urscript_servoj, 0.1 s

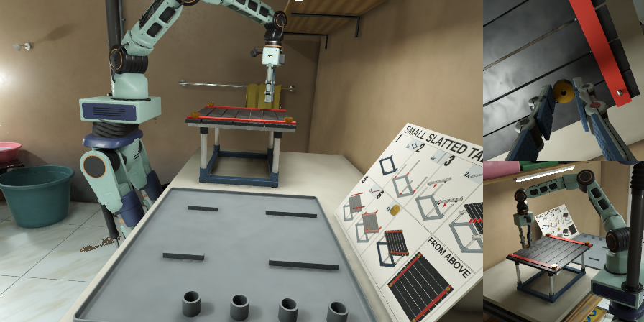R joints 33 48 65 84 -44 76 -133, 574 50 279, -1 0 -100, 22 98 0, 26. Torso joints 418. Base. Camera 506 -1170 362, -2 96 -28, 100 4 5
servoj([0.5834, 0.8388, 1.1272, 1.4681, -0.7611, 1.3261, -2.3182])
rq_move(207)
set_torso([0.418])
set_base([0.000, 0.000, 0.0000])

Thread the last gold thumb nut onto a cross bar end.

servoj([0.4344, 0.9083, 1.1058, 1.3149, -0.7976, 1.3826, -2.3995])
rq_move(225)
